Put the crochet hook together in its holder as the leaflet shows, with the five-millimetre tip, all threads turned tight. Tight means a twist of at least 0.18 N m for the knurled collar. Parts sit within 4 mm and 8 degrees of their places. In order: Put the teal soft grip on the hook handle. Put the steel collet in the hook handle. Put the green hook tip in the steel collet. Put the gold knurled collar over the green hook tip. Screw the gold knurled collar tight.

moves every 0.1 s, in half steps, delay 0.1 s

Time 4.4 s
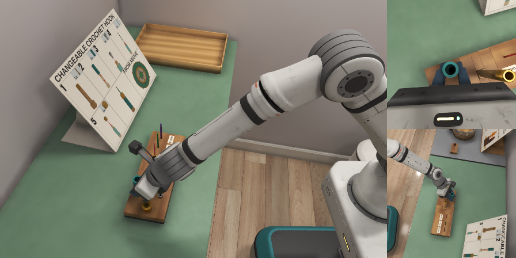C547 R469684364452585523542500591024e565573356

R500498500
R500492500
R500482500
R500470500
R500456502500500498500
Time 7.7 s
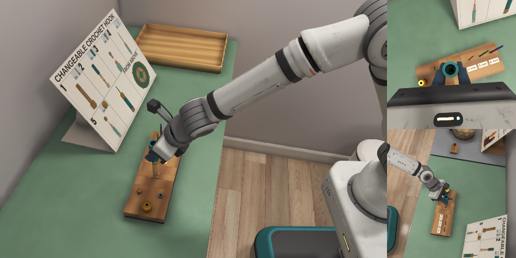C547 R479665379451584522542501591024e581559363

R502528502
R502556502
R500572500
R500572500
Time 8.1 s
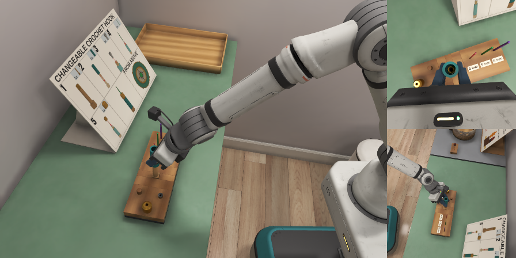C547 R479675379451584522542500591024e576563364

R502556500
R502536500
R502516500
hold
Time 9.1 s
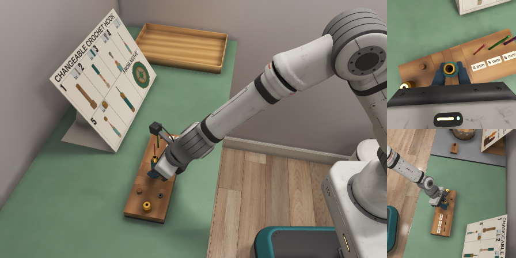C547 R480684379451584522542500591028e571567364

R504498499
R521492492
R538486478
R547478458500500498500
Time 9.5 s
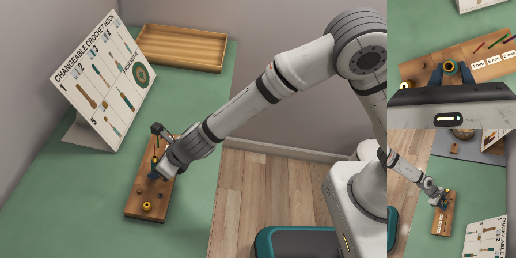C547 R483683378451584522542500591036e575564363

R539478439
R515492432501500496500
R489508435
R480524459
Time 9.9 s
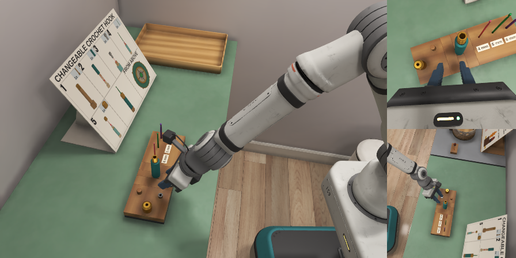C547 R489679366452585522542500591036e578561358

R483530485
R490528500
R495524503
R496512503
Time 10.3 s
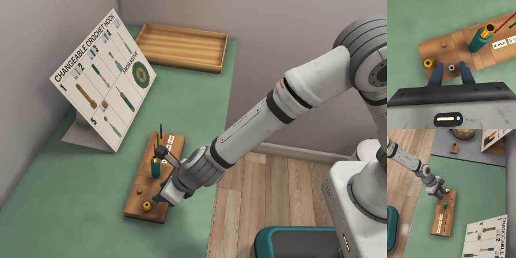C547 R485685361453585522542499591036e573566355

hold
hold
R502500500
hold
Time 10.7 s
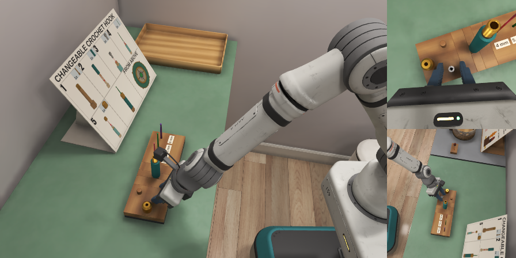C547 R485687361453585522542499591036e572567355

hold
R500500500498500500465
hold
hold
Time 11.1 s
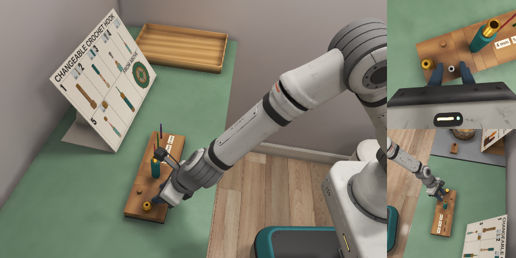C547 R485687361453585522542500591036e572567355

hold
hold
hold
hold
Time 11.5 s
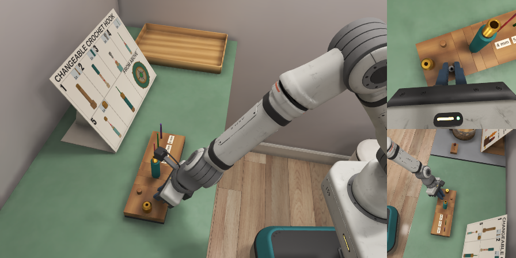C547 R485687361453585522542500591013e572567355

hold
R500498500
R500492500
R500482500
R500468500
R500458500500500498500
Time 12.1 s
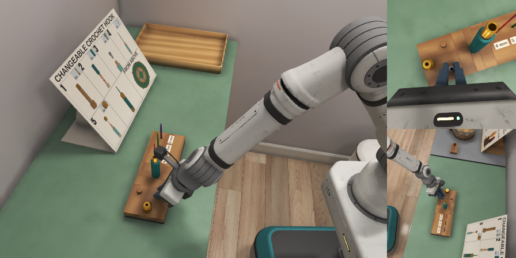C547 R485685361453585522542500591012e573566355

R501448504498500490500
R501442504495500485500
R502436508492500481500
R496426523489500476500
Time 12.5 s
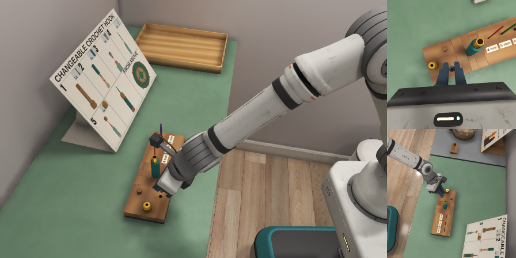C547 R485674362458589520542499591012e578562356

R490426541486500470500
R483450558484500471500
R480478565487500476500
R484498554493500483500
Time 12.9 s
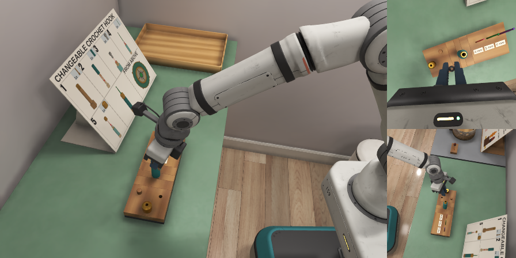C547 R483660370477597511541500591012e578561362

R491504535496500489500
R497502515
hold
hold
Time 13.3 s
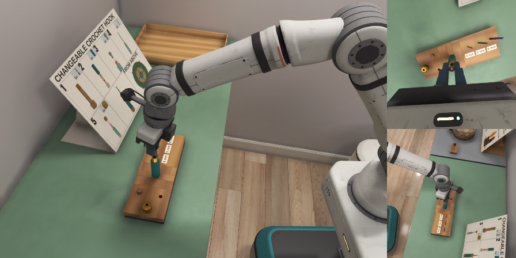C547 R480660378486599506541500591012e573566367

hold
hold
R496504503
R493506504
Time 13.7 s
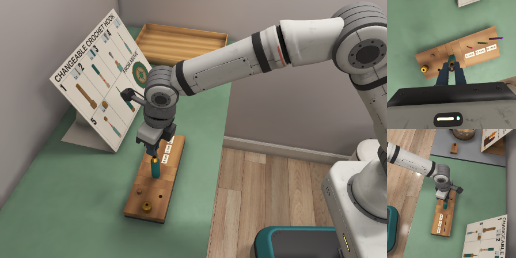C547 R480660378486599506541500591012e573566367

R493508504
R495506503
R496506503
R498506500
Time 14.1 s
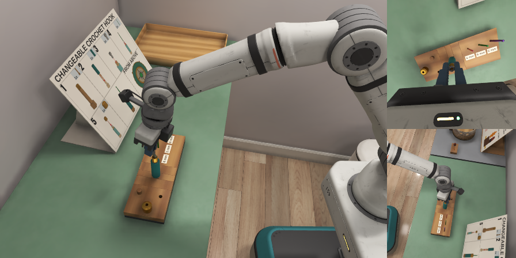C547 R478662379486599506541500591012e571567367

R498504500500500502500
R498502500503500505500
R500500500504500511500
R502498500507500517500
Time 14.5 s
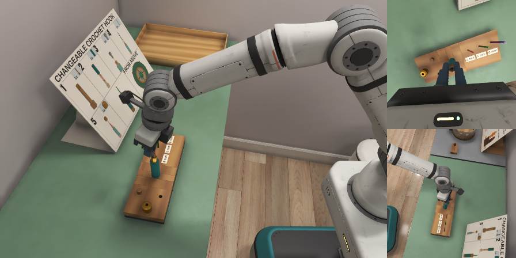C547 R478663379483598508541500591012e571567367

R504498499510500520500
R504500499511500522500
R506500499511500522500
R506500499511500522500
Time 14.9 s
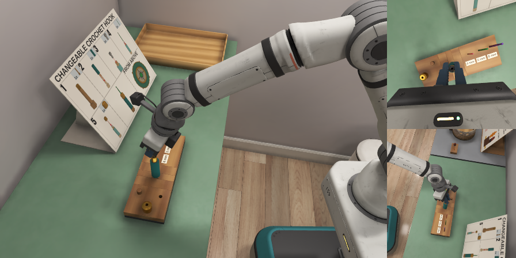C547 R479663379466593516542500591012e578562365

R505500497510500520500
R505502497508500519500
R504504497505500513500
R502506498503500505500
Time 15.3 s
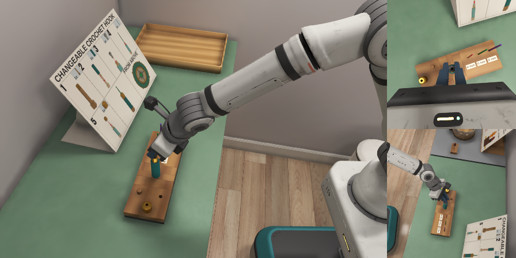C547 R480663378454586521542500591012e582559364

R500510500
R500510500
R500506502
hold
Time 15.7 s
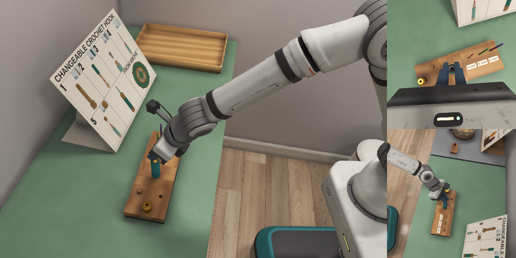C547 R480665378453586522542500591012e581559363

hold
R500500500500500500510
hold
hold
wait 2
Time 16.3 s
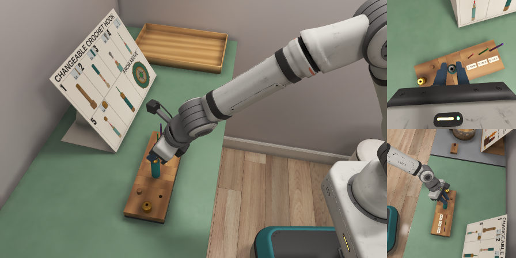C547 R480665378453586522542500591022e581560363

R500486500
R501472504
R504468528500504502500
R507474556500510502500
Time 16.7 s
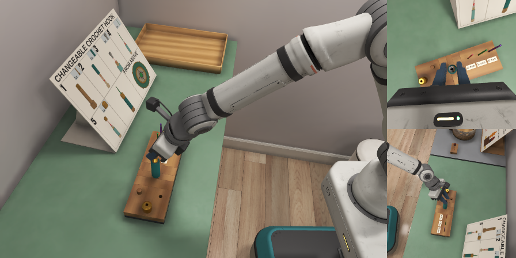C547 R480662378453586522542500591022e583559363

R510492580500512502500
R509514588500514500500
R508540582500514500500
R505556566502514502500
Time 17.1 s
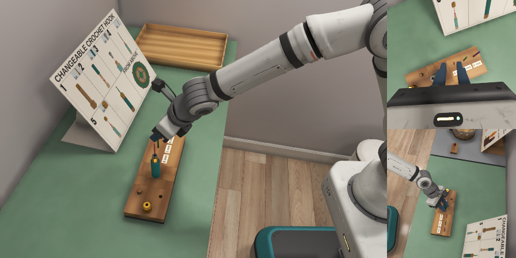C547 R482662396455585526551500586022e582559370

R502564540502510502500
R495564517
R495554507
R497544505
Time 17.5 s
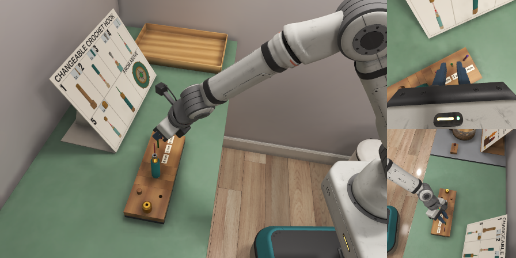C547 R482676404456585530555500583022e575565374

R498532502
R500524500
R502512498
hold
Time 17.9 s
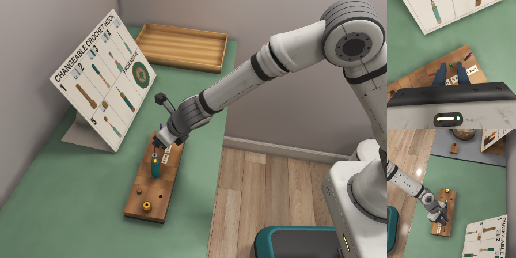C547 R481682404456585530555500583022e572568374

R500500500
hold
R500500500500502500478
hold
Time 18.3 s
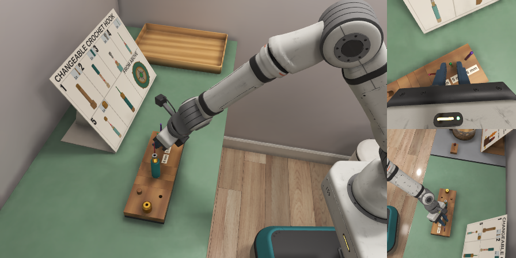C547 R481682404456585530555500583022e572568374

R500498500500500500500
hold
hold
hold
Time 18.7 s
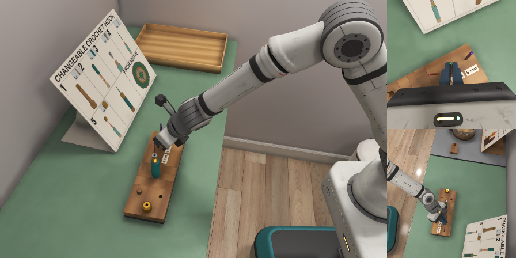C547 R481682404456585530556500583003e572568374

hold
R500494500
R500484500
R500468500
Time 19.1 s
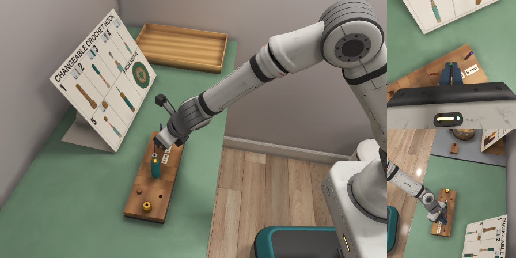C547 R481681404456585530556500583004e573567374

R500454500
R502436498
R500420492
R503412473
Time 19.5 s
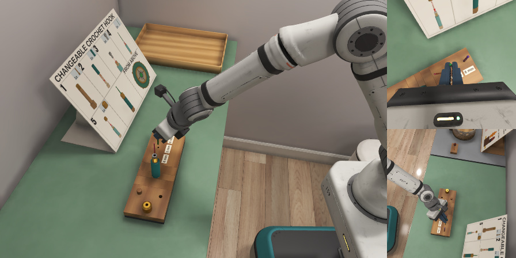C547 R481672404456584530556500583004e577563373

R505414454
R507432433
R510454416
R511478412
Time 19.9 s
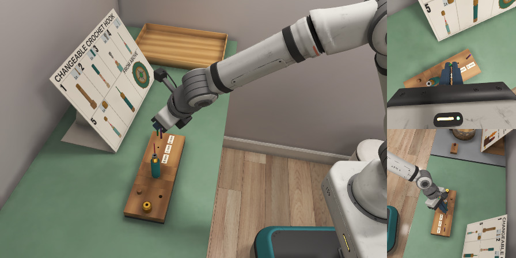C547 R483654394456584530556500583004e586556368

R510496418
R506504440
R503504463
R502502481
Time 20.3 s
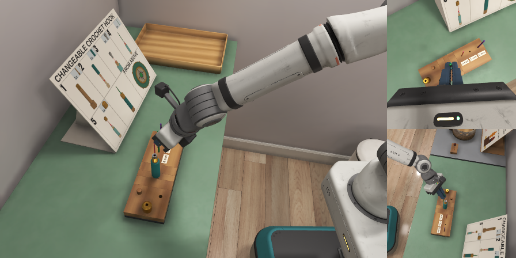C547 R485652377456585530556500583004e589555360

hold
hold
hold
R498500502
R495502503
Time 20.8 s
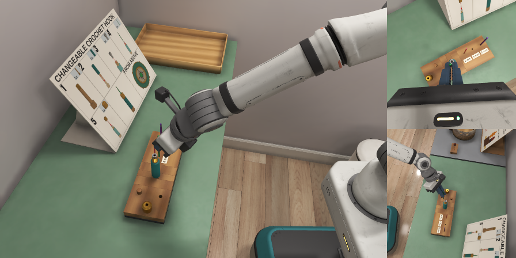C547 R485652375456585530556500583004e589555360

R491502506
R491500506500498498500
R491500508
R491502508
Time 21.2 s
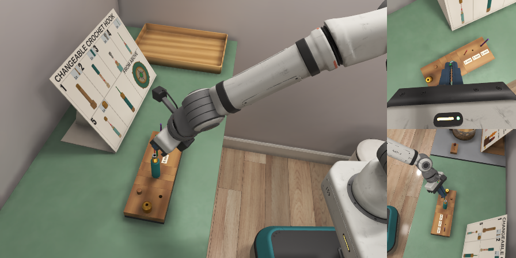C547 R483653376456585529555499584004e588556361

R491502506
R493502504498500500500
R496506503
R500510500500500500500
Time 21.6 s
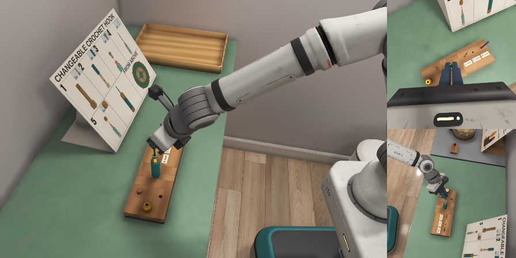C547 R481653378456585529555500584004e586556361

R500510500
R500510500
R500510500
R502512500
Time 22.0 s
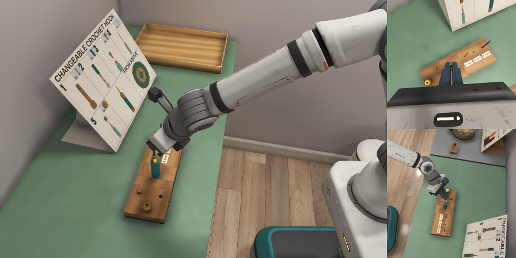C547 R481655378456585529555500584004e585557361

R502512500
R500512500
R500510500
R500510500
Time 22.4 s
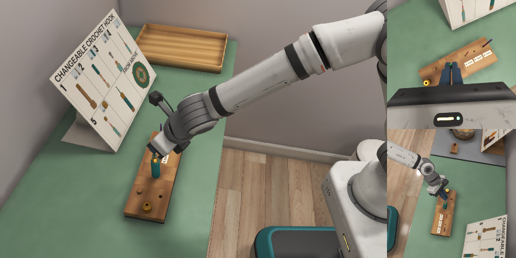C547 R481658378456585529555500583004e584558361

R500510500
R500512500
R502512500
R502510500
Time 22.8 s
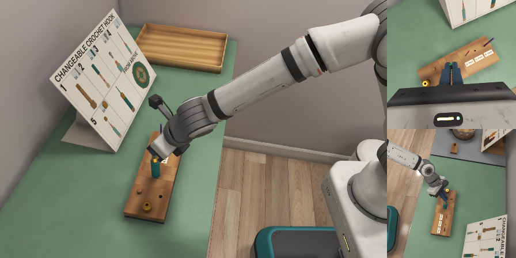C547 R481661378457585529555500583004e583558361

R500508500
R500506500
R500502500
hold
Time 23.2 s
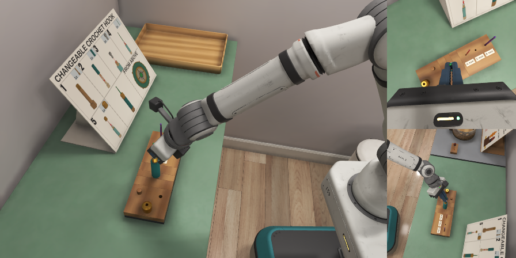C547 R482662378456585529555500583004e582559361

hold
hold
R500502500500500500538
hold
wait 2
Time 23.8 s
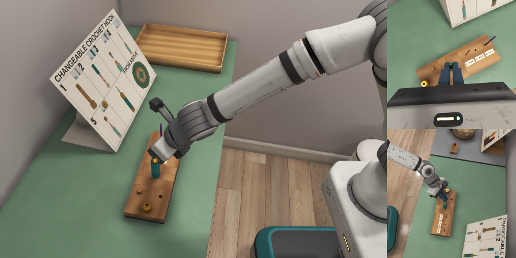C547 R482662378456585529555500583011e582559361

hold
hold
hold
hold
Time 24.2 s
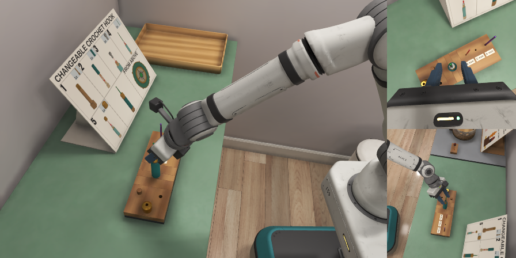C547 R481663378456585529555500583042e582559361

R504498497
R513496491
R522494479499500496500
R520492457493494485500
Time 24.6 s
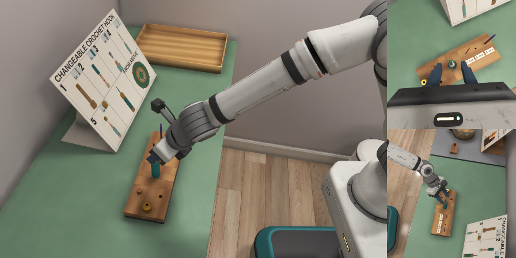C547 R484662375457586529555499583042e584558360

R509496435487490476500
R489508427484488471500
R475522427484486469500
R469538435484486469500
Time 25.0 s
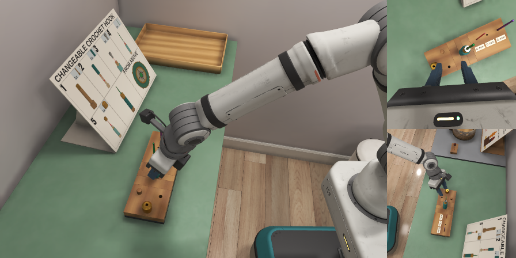C547 R483663361474595516547498588042e578562357

R471550445484486469500
R480562459484486471500
R489566474485488474500
R495552487488492480500
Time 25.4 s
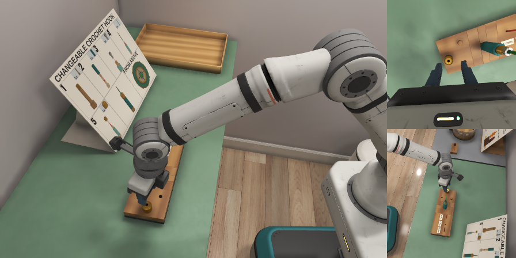C547 R478676351495600503537499593042e563575356

R501534494491494487500
R502516498497496495500
R502504500500500498500
hold
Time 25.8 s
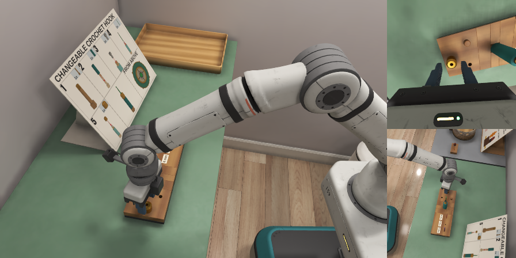C547 R478681350501600500535500594042e559580356

hold
R500516500
R500534500
R500536500
R500522500
